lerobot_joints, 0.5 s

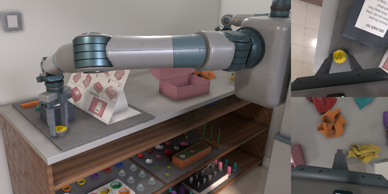R joints 101 63 -103 84 -85 87 -143, 622 -522 973, 0 -1 -100, -29 -96 0, 0. L joints 101 73 -119 82 -84 72 -148, 549 634 866, 0 0 -100, 42 -91 0, 57. Torso joints 700. Base. Camera -431 998 1381, 72 -60 -35, -63 -78 2
{"right_j1.pos": 100.7, "right_j2.pos": 63.0, "right_j3.pos": -103.1, "right_j4.pos": 84.0, "right_j5.pos": -85.2, "right_j6.pos": 86.7, "right_j7.pos": -142.6, "right_grip.pos": 0, "left_j1.pos": 100.7, "left_j2.pos": 73.0, "left_j3.pos": -118.9, "left_j4.pos": 81.8, "left_j5.pos": -84.1, "left_j6.pos": 71.9, "left_j7.pos": -147.9, "left_grip.pos": 44, "t1.pos": 699.9, "forward.pos": 0.0, "left.pos": 0.0, "turn_left.pos": 0.0}

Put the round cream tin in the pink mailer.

{"right_j1.pos": 100.7, "right_j2.pos": 63.1, "right_j3.pos": -103.1, "right_j4.pos": 84.0, "right_j5.pos": -85.2, "right_j6.pos": 86.8, "right_j7.pos": -142.6, "right_grip.pos": 0, "left_j1.pos": 104.5, "left_j2.pos": 73.8, "left_j3.pos": -118.9, "left_j4.pos": 82.8, "left_j5.pos": -84.0, "left_j6.pos": 75.6, "left_j7.pos": -147.7, "left_grip.pos": 42, "t1.pos": 699.5, "forward.pos": -0.1, "left.pos": -0.2, "turn_left.pos": 0.0}
